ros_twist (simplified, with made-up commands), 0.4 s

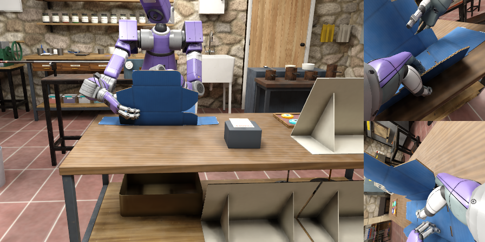R 591 -155 105, -16 99 -6, 82 10 -56, 76, tips 15 12 124, 21 100 125, 4 106 126, -13 107 122. L 464 -89 16, -1 -5 -100, -98 20 0, 35, tips 15 -16 124, 21 -66 125, 4 -66 124, -13 -67 122. Base. Camera 1902 -138 416, -95 14 -29, 14 99 1

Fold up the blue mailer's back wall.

right_twist: {linear: {x: 0.093, y: -0.029, z: -0.036}, angular: {x: 0.24, y: 0.64, z: -0.25}}
right_gripper: {position: 0.068}
right_thumb: {thumb_x: 0.000, thumb_y: 0.014, thumb_z: 0.000}
right_index: {index_x: 0.000, index_y: -0.010, index_z: 0.000}
right_middle: {middle_x: 0.000, middle_y: -0.010, middle_z: 0.000}
right_ring: {ring_x: 0.000, ring_y: -0.004, ring_z: 0.000}
left_twist: {linear: {x: -0.001, y: 0.005, z: 0.017}, angular: {x: 0.01, y: -0.06, z: -0.02}}
left_gripper: {position: 0.027}
left_thumb: {thumb_x: 0.000, thumb_y: -0.015, thumb_z: -0.003}
left_index: {index_x: 0.000, index_y: 0.007, index_z: -0.003}
left_middle: {middle_x: 0.000, middle_y: 0.006, middle_z: -0.003}
left_ring: {ring_x: 0.000, ring_y: 0.000, ring_z: 0.000}
cmd_vel: {linear: {x: 0.000, y: 0.000}, angular: {z: 0.000}}
